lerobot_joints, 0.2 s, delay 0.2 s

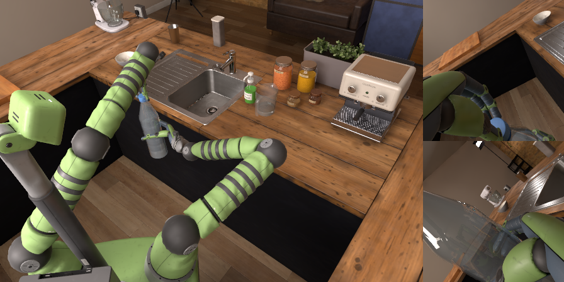R joints -122 -57 -118 128 -38 -29 42, 623 -82 187, 22 97 -7, 98 -22 1, 70, tips 9 7 148, 22 92 144, 5 93 145. L joints -68 63 -66 46 1 90 71, 629 -110 378, 0 0 -100, -64 -77 0, 33, tips 15 -21 147, 23 -68 144, 6 -68 144. Torso joints 502. Camera -459 -363 1110, 73 0 -69, -8 -99 -8
{"right_j1.pos": -121.7, "right_j2.pos": -56.9, "right_j3.pos": -117.7, "right_j4.pos": 127.6, "right_j5.pos": -38.0, "right_j6.pos": -28.9, "right_j7.pos": 42.2, "right_grip.pos": 60, "right_thumb_x.pos": 9.4, "right_thumb_y.pos": 6.8, "right_thumb_z.pos": 148.3, "right_index_x.pos": 22.5, "right_index_y.pos": 91.9, "right_index_z.pos": 143.8, "right_middle_x.pos": 5.5, "right_middle_y.pos": 92.5, "right_middle_z.pos": 144.8, "left_j1.pos": -67.8, "left_j2.pos": 63.3, "left_j3.pos": -66.0, "left_j4.pos": 45.7, "left_j5.pos": 1.2, "left_j6.pos": 90.4, "left_j7.pos": 70.9, "left_grip.pos": 28, "left_thumb_x.pos": 14.8, "left_thumb_y.pos": -20.6, "left_thumb_z.pos": 147.0, "left_index_x.pos": 22.9, "left_index_y.pos": -68.1, "left_index_z.pos": 143.6, "left_middle_x.pos": 5.8, "left_middle_y.pos": -68.2, "left_middle_z.pos": 143.8, "t1.pos": 502.0}

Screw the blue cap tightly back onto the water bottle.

{"right_j1.pos": -121.9, "right_j2.pos": -56.3, "right_j3.pos": -117.7, "right_j4.pos": 127.7, "right_j5.pos": -37.8, "right_j6.pos": -28.9, "right_j7.pos": 42.0, "right_grip.pos": 47, "right_thumb_x.pos": 15.9, "right_thumb_y.pos": 37.6, "right_thumb_z.pos": 148.4, "right_index_x.pos": 20.9, "right_index_y.pos": 58.2, "right_index_z.pos": 138.1, "right_middle_x.pos": 5.5, "right_middle_y.pos": 72.6, "right_middle_z.pos": 140.8, "left_j1.pos": -73.4, "left_j2.pos": 58.2, "left_j3.pos": -64.8, "left_j4.pos": 59.6, "left_j5.pos": 0.4, "left_j6.pos": 74.8, "left_j7.pos": 59.7, "left_grip.pos": 14, "left_thumb_x.pos": 17.2, "left_thumb_y.pos": -58.6, "left_thumb_z.pos": 143.5, "left_index_x.pos": 20.5, "left_index_y.pos": -43.6, "left_index_z.pos": 135.6, "left_middle_x.pos": 5.8, "left_middle_y.pos": -53.3, "left_middle_z.pos": 138.3, "t1.pos": 502.9}
